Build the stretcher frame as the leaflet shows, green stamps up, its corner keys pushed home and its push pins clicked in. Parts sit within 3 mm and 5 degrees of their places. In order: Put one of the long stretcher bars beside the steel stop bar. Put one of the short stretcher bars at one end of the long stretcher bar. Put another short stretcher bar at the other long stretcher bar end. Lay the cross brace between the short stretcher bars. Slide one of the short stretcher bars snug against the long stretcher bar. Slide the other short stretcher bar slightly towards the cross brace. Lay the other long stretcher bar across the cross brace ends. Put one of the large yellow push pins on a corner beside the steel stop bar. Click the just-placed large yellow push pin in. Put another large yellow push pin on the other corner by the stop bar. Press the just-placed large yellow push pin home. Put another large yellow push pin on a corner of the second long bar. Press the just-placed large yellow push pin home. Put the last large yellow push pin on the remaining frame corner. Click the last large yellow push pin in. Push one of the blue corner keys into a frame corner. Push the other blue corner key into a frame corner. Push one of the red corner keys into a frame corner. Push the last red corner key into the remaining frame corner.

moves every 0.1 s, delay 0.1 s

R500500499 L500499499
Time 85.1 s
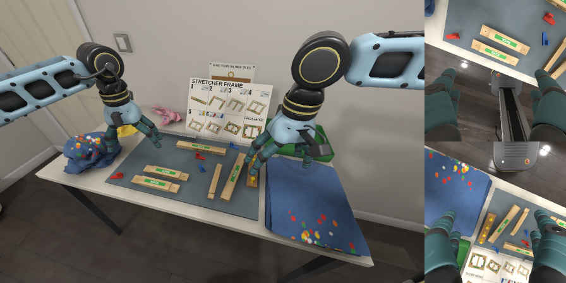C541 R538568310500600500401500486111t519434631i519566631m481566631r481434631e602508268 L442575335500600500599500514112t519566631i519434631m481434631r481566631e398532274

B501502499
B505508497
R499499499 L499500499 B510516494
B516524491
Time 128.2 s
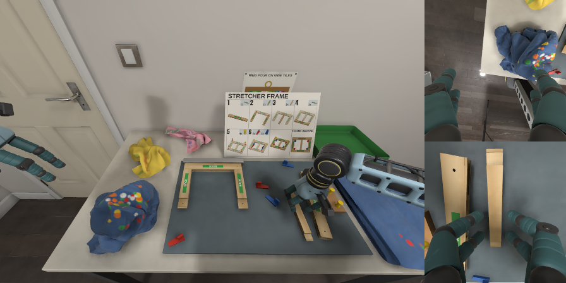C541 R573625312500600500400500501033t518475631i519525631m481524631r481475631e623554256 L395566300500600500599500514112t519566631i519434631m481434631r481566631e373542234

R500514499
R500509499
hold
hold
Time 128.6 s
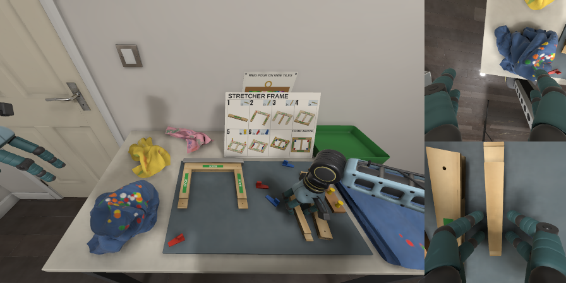C541 R573630312500600500400500501033t518475631i519525631m481524631r481475631e623555257 L395566300500600500599500514112t519566631i519434631m481434631r481566631e373542234

Rt500505500i500495500m500496500r500505500
hold
Rt500505500m500496500r500505500
Rt500505500i500495500m500496500r500505500
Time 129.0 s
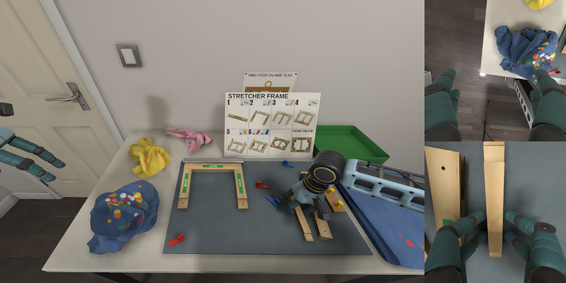C541 R573630312500600500400500501025t518480631i519521631m481521631r481479631e623555257 L395566300500600500599500514112t519566631i519434631m481434631r481566631e373542234

Rt500505500m500496500r500505500
Rt500505500i500496500m500496500r500505500
Rt500499500i500501500m500499500r500505500
Rt500505498i500491497m500492497r500508497
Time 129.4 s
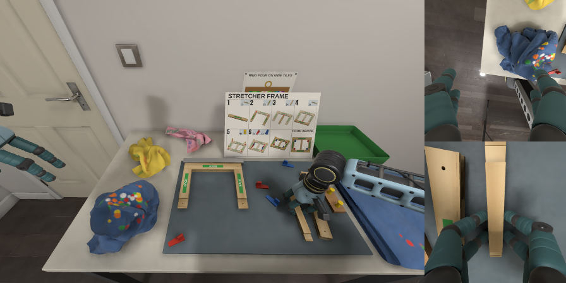C541 R573630312500600500400500501019t518483631i519519631m481519631r481483631e623555257 L395566300500600500599500514112t519566631i519434631m481434631r481566631e373542234

Rt500512495i500482493m500483493r500516493
Rt500517493i500475489m500476489r500523489
Rt500515493
hold
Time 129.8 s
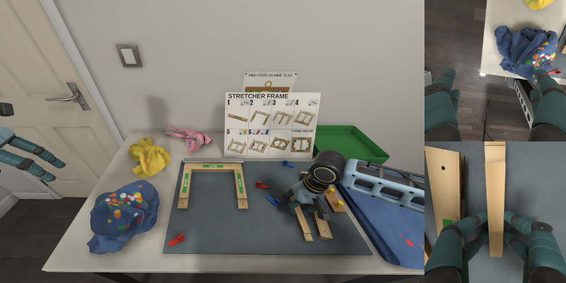C541 R573630312500600500400500501016t518485630i519517631m481517630r481485631e623555257 L395566300500600500599500514112t519566631i519434631m481434631r481566631e373542234

Rt500514494i500476489
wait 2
R498490499
R495481501
R481476505
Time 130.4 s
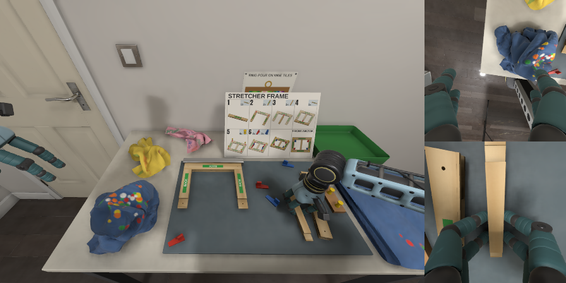C541 R573630312500600500400500501016t518485630i519517631m481517630r481485631e623555257 L395566300500600500599500514112t519566631i519434631m481434631r481566631e373542234

R465476510
R450483514
R440489518e474519554
R435495519e468517557
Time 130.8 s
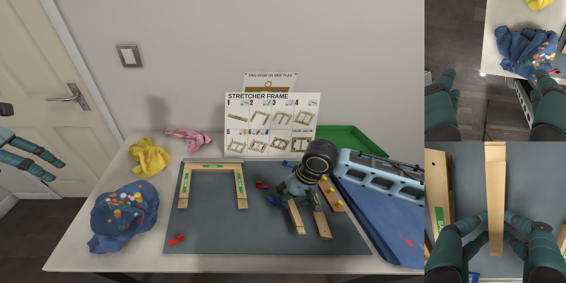C541 R564622315501600500400501501016t518485630i519517631m481517630r481485631e620557265 L395566300500600500599500514112t519566631i519434631m481434631r481566631e372542234

R434497519
R434499518
R434499518
R434500518
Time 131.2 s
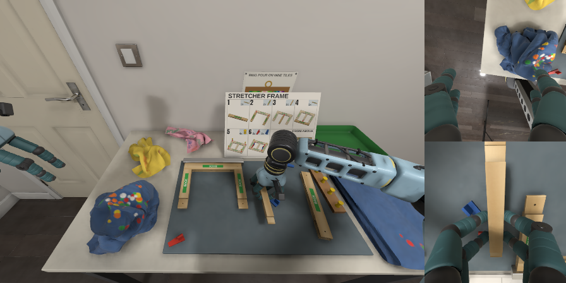C541 R542621321501600500400501501016t518485630i519517631m481517630r481485631e608563284 L395566300500600500599500514112t519566631i519434631m481434631r481566631e373542233

R433499519
R434500519
R435502519
R440508517
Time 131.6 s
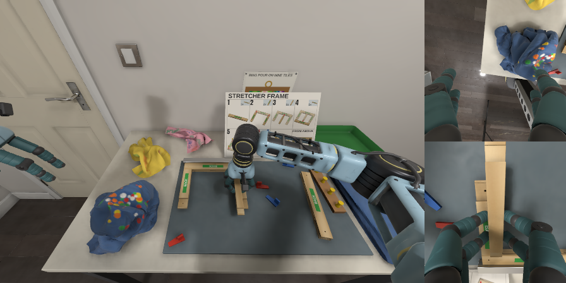C541 R520621328501600499400501501016t518485630i519517631m481517630r481485631e590567298 L395566300500600500599500514112t519566631i519434631m481434631r481566631e373542233

R448514515e448505516
R465519510
R481520505
R494515502
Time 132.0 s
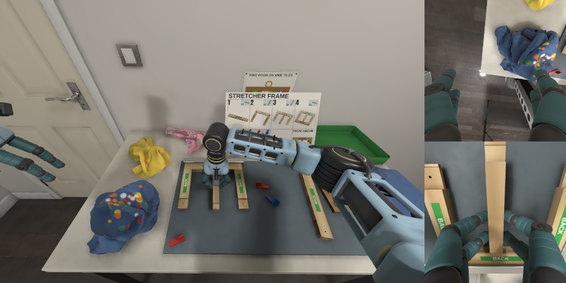C541 R502625333502600499400502501016t518485630i519517631m481517630r481485631e572569304 L395566300500600500599500514112t519566631i519434631m481434631r481566631e373542233

R500508500
R501503499
R501501499500500501500
hold
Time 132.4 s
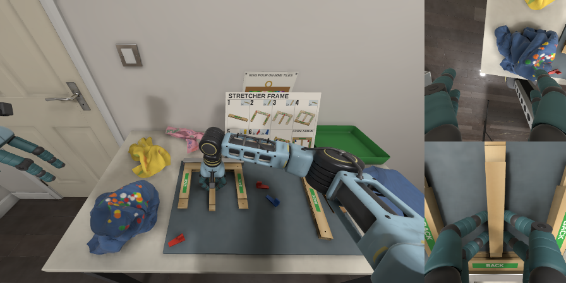C541 R500629334501600500400501501016t518485630i519517631m481517630r481485631e570571304 L395566300500600500599500514112t519566631i519434631m481434631r481566631e373542233

hold
R502502501500500501500
R503505503
R503505505
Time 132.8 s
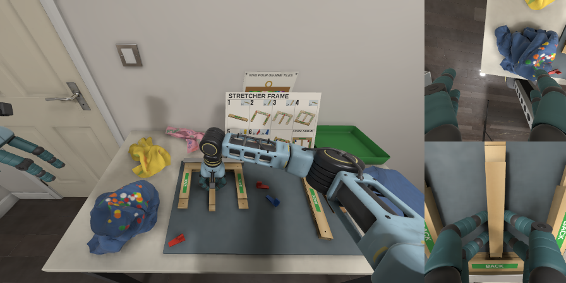C541 R500629334500600500400500501016t518485630i519517631m481517630r481485631e570571304 L395566300500600500599500514112t519566631i519434631m481434631r481566631e373542233

R503503507
R502501510
R502500513
R501500513
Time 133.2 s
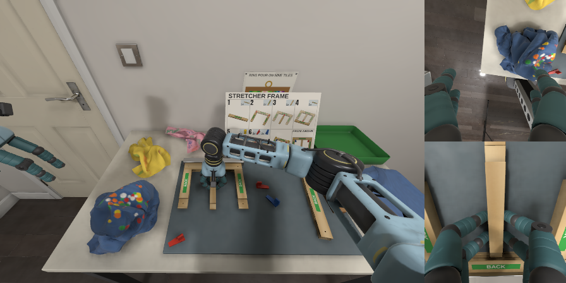C541 R500631337500600500400500501016t518485630i519517631m481517630r481485631e570571304 L395566300500600500599500514112t519566631i519434631m481434631r481566631e373542233

R501500511
hold
R501500503
hold
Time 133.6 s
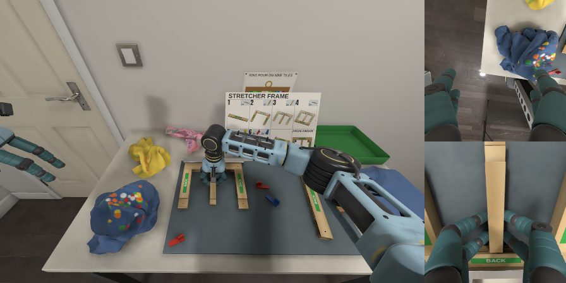C541 R500631340500600500400500501016t518485630i519517631m481517630r481485631e568571305 L395566300500600500599500514112t519566631i519434631m481434631r481566631e373542233

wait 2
Rt500507498i500487495m500488496r500511496
R501500499t500500501i500501500m500501500r500501500
Rt500498500i500502500m500502500r500498500
R501500499t500496500i500504500m500504500r500496500
Rt500493500i500506500m500506500r500492500
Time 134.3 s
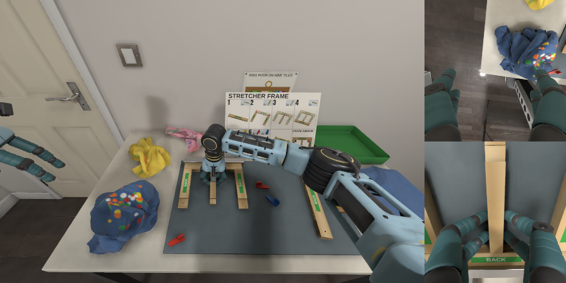C541 R500630341500600500400500501020t518483631i519520631m481520631r481483631e568571305 L395566300500600500599500514112t519566631i519434631m481434631r481566631e373542233

Rt500493500i500506500m500506500r500491500
Rt500493500m500503500r500491500
Rt500495500i500502500r500493500
Rt500498500
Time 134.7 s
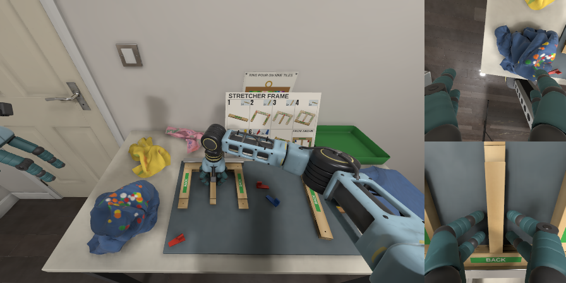C541 R500631341500600500400500501033t518475631i519525631m481525631r481475631e568571305 L395566300500600500599500514112t519566631i519434631m481434631r481566631e373542233

Ri500499500r500499500
R501494499t500506499i500490498m500491498r500510498
R502486499t500512497i500481494m500481494r500520495
R510478496t500509498i500485496m500485496r500516496
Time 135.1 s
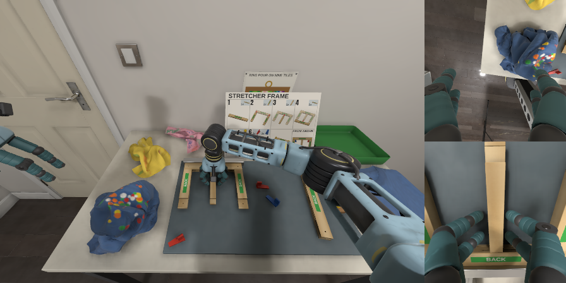C541 R500630341500600500400500501027t518477630i519520630m481521630r481477630e568571305 L395566300500600500599500514112t519566631i519434631m481434631r481566631e373542233

R523473491500501501500t500499500i500500499m500500499r500501500
R539474485500502500500t500491502i500512502m500511502r500490502
R551480480500503500500t500489502i500516502m500514502r500487502e550490486
R559489477500503500500t500491501m500513502
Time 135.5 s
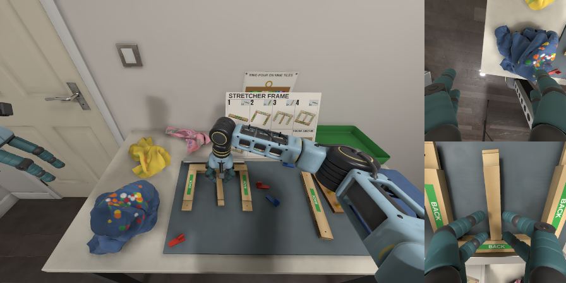C541 R508622338499600500400499502029t518475631i519521630m481521630r481478630e576568304 L395566300500600500599500514112t519566631i519434631m481434631r481566631e373542233

R562495476500503500500m500507501
R563499475499504500500
R563499475499504499500
R563500475499504499500
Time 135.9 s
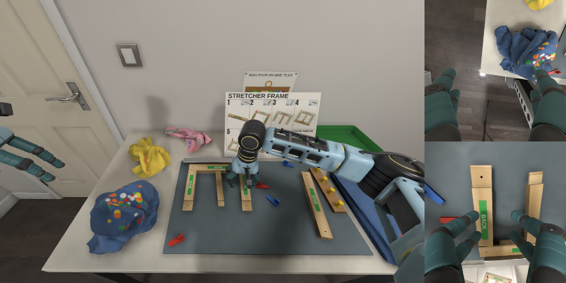C541 R528620330498600501400498506045t518469631i519531631m481531631r481469631e595566295 L395566300500600500599500514112t519566631i519434631m481434631r481566631e373542233

R563500475499503499500
R564500475499503499500
R564500474499503499500
R563500475499504499500
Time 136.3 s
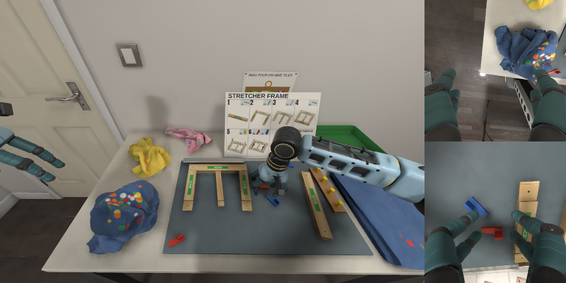C541 R549620322499600501401499510046t518469631i519531631m481531631r481469631e611563281 L395566300500600500599500514112t519566631i519434631m481434631r481566631e373542233

R563500475499504499500
R563500475
R563500475500503500500
R560499476500503500500
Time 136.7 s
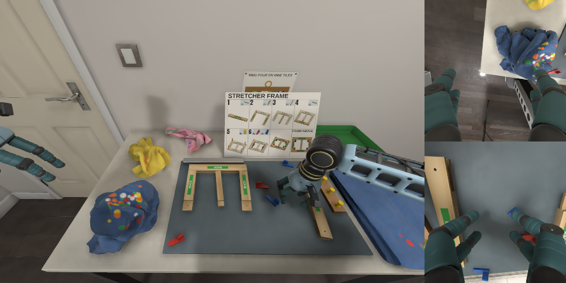C541 R570620314499600500401499514046t518469631i519531631m481531631r481469631e622555262 L395566300500600500599500514112t519566631i519434631m481434631r481566631e373542234

R555500478500503499500
R544501482500503499500
R530504487e501493476
R517505492
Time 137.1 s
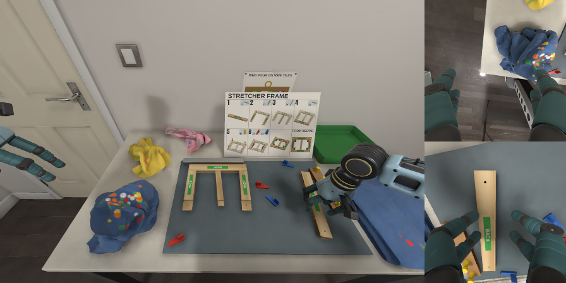C541 R587620307499600501402499517046t518469631i519531631m481531631r481469631e625547244 L395566300500600500599500514112t519566631i519434631m481434631r481566631e372542234

hold
hold
hold
hold
R491499503t500505500i500495500m500495500r500505500
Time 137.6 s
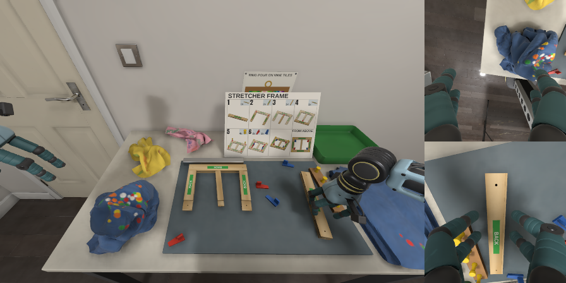C541 R590621306499600500402499518046t518469631i519531631m481531631r481469631e625547240 L395566300500600500599500514112t519566631i519434631m481434631r481566631e373542234

R480499507500499500500
R465500513500497500500t500505500m500495500r500505500
R452500518500496500500i500497499m500496499r500504499
R442500522500495500500t500507498i500489498m500488497r500512497
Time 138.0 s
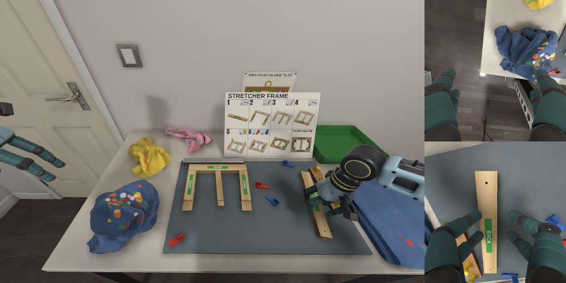C541 R584621308500600500401500517037t518473631i519527631m481527631r481473631e625549246 L395566300500600500599500514112t519566631i519434631m481434631r481566631e372542234

R437499524500495500500t500503499i500495499m500494499r500505499
R435499524500495501500t500499501i500501501m500502501r500498501
R435499523500495501500t500497501
R435499523501495501500e464521559
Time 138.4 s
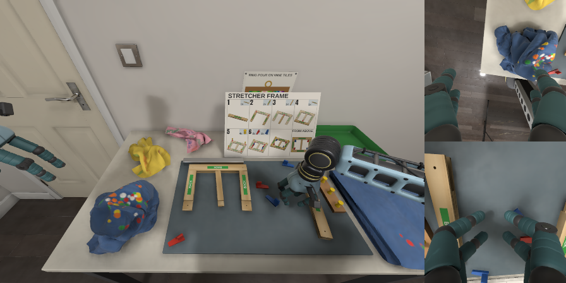C541 R565621316500600499401500511028t518477630i519522630m481520630r481479630e620557265 L395566300500600500599500514112t519566631i519434631m481434631r481566631e373542234

R435499523501495500500e460517556
R435499524501495500500
R435499524501495501500
R435500524501495501500
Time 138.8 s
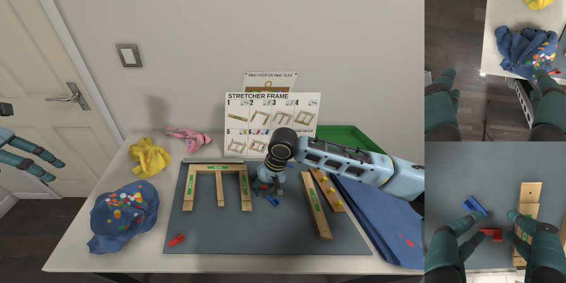C541 R543621325500600500400500505033t518475631i519525631m481524631r481475631e608564284 L395566300500600500599500514112t519566631i519434631m481434631r481566631e373542233

R436500523501495501500
R437500523501495500500
R440499522501495501500
R450499518501496501500
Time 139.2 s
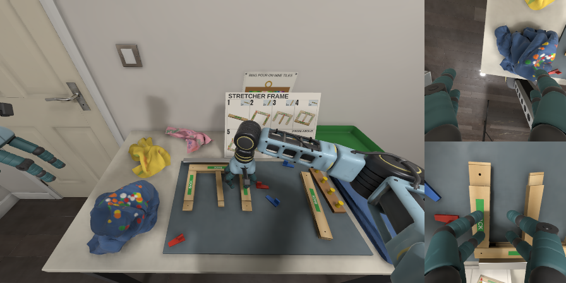C541 R521621333500600499400500500033t518475631i519525631m481524631r481475631e589568298 L395566300500600500599500514112t519566631i519434631m481434631r481566631e373542233

R463499514
R479500508
hold
R499500501
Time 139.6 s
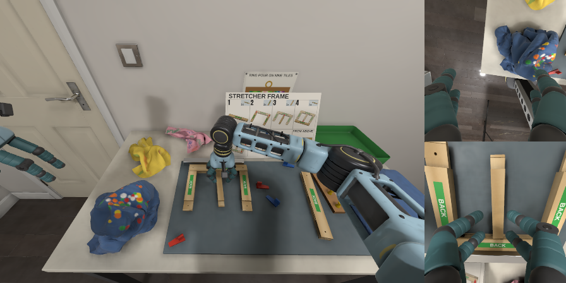C541 R507621338500600500400500496033t518475631i519525631m481524631r481475631e576568304 L395566300500600500599500514112t519566631i519434631m481434631r481566631e373542233

hold
R501499500500499500500
hold
hold
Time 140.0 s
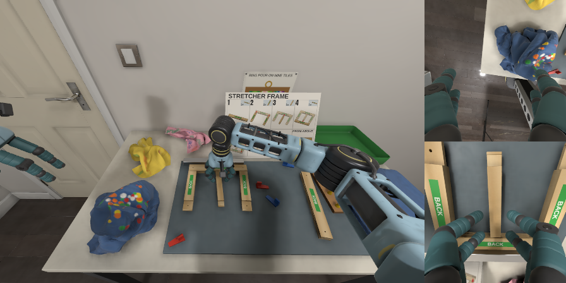C541 R506621339500600500400500496033t518475631i519525631m481524631r481475631e575568304 L395566300500600500599500514112t519566631i519434631m481434631r481566631e373542233

hold
R501505498e500500500
R501511498e500501500
R501517498
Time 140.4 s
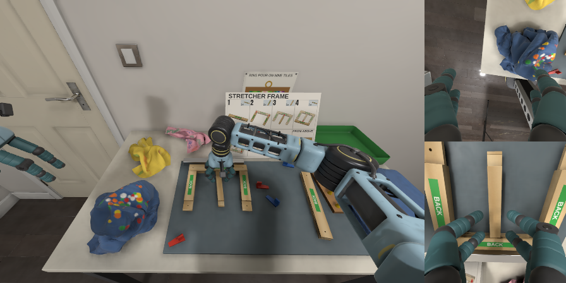C541 R506622339500600500400500495033t518475631i519525631m481524631r481475631e575568304 L395566300500600500599500514112t519566631i519434631m481434631r481566631e373542233

R501520498
R501518498
R501515499
hold
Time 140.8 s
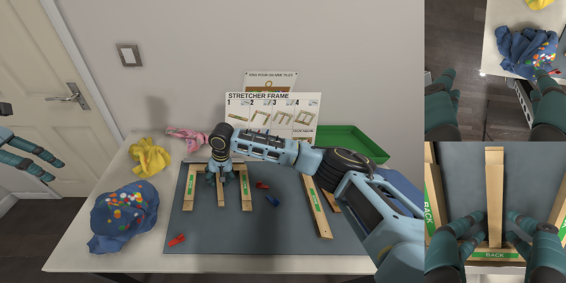C541 R506628338500600500400500495033t518475631i519525631m481524631r481475631e575570303 L395566300500600500599500514112t519566631i519434631m481434631r481566631e373542233

R501504499
hold
Rt500505500i500495500m500494500r500505500
hold
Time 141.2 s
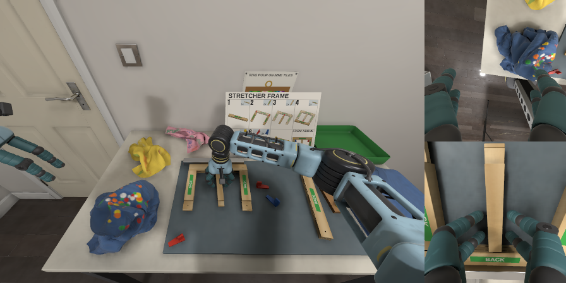C541 R506630338500600500400500495033t518475631i519525631m481524631r481475631e575571303 L395566300500600500599500514112t519566631i519434631m481434631r481566631e373542233

Rt500505500i500495500m500494500r500505500
Rt500505500i500495500m500494500r500505500
Rt500505500i500495500m500494500r500505500
Rt500505500i500495500m500497500r500505500
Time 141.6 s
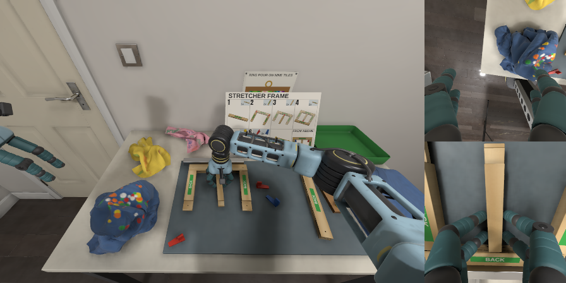C541 R506630338500600500400500495020t518482631i519519631m481518632r481481631e575571303 L395566300500600500599500514112t519566631i519434631m481434631r481566631e373542233

Rt500502499i500496499m500495498r500504499
Rt500508497i500487495m500485494r500513495
Rt500514494i500479490m500477489r500522490
Rt500516493i500476488m500475487r500524488
Ri500477489m500475488
hold
Rt500514494
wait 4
R502499499
hold
hold
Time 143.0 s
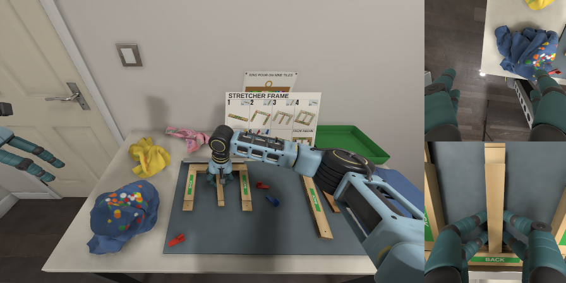C541 R506630338500600500400500495016t518484630i519516631m481516631r481484631e575571303 L395566300500600500599500514112t519566631i519434631m481434631r481566631e373542233

hold
R498499500
R494499500500502500500
R491499501
R490500501500503500500
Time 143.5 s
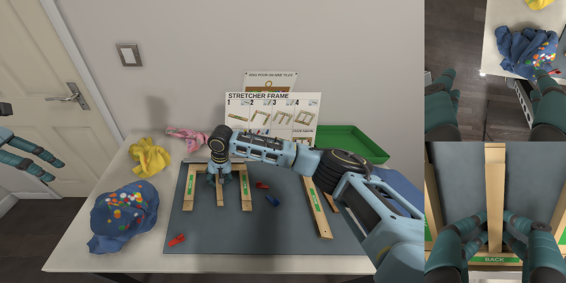C541 R505630338500600500400500496016t518484630i519516631m481516631r481484631e574571303 L395566300500600500599500514112t519566631i519434631m481434631r481566631e373542233

R490500501500503500500
R491500502
R493499503501502501500
R495499503
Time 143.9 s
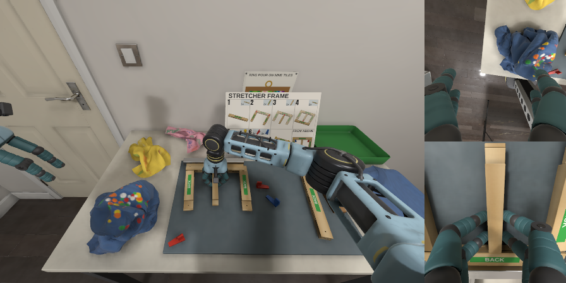C541 R502630339500600500400500499016t518484630i519516631m481516631r481484631e570571304 L395566300500600500599500514112t519566631i519434631m481434631r481566631e373542233

hold
hold
R500500500500500500500
hold
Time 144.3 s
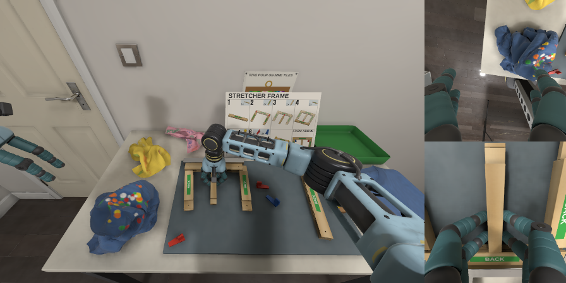C541 R501630340499600500400499500016t518484630i519516631m481516631r481484631e569571304 L395566300500600500599500514112t519566631i519434631m481434631r481566631e373542233

hold
R501499499
Rt500507497i500488495m500487495r500512495
Rt500499500i500499500m500499500r500500501
Rt500498500i500502500m500502500r500498500
Rt500497500i500504500m500504500r500496500
Rt500494500i500507500m500508500r500494499
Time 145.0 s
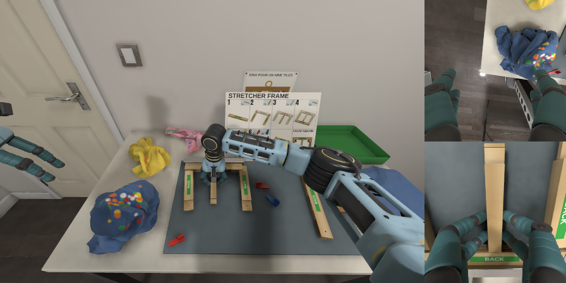C541 R501630340500600500400500500019t518482631i519518631m481517631r481481632e569571304 L395566300500600500599500514112t519566631i519434631m481434631r481566631e373542233

Rt500494500r500494499
Rt500496501r500496500
hold
R501498499
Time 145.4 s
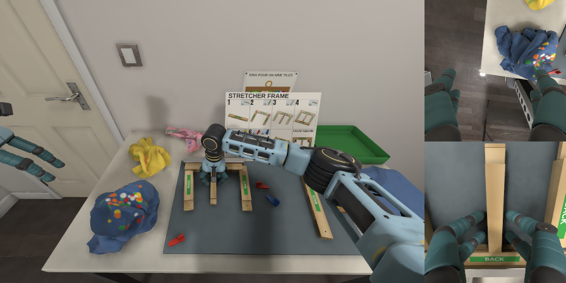C541 R501630340500600500400500500032t518475631i519524631m481525631r481475631e569571304 L395566300500600500599500514112t519566631i519434631m481434631r481566631e373542233

R501495499
R501489499
R500483498m500499500
R491479496500499500500t500494500i500507500m500506500r500494500
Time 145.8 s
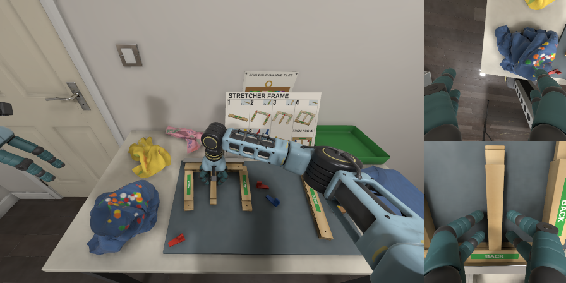C541 R501628340499600500400499500033t518475631i519524631m481525631r481475631e569571305 L395566300500600500599500514112t519566631i519434631m481434631r481566631e373542233

R475480493500497500500
R459484489500495500500
R448490486500494500500
R448494486500494500500i500501500
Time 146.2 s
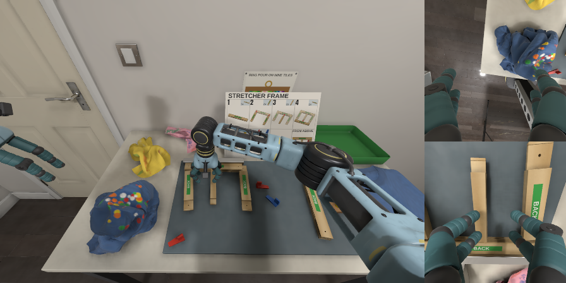C541 R491622338500600500400500497044t518470631i519530631m481530631r481470631e563568306 L395566300500600500599500514112t519566631i519434631m481434631r481566631e373542233

R456497488500495500500e458495499
R470499491500496500500e471495498
hold
hold
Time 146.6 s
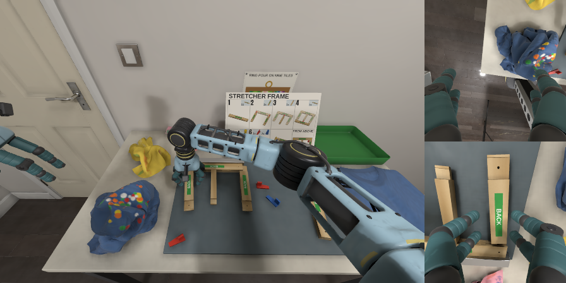C541 R478621334500600499400500491045t518469631i519531631m481531631r481469631e550567306 L395566300500600500599500514112t519566631i519434631m481434631r481566631e373542233

hold
hold
hold
R500505499
R500511499
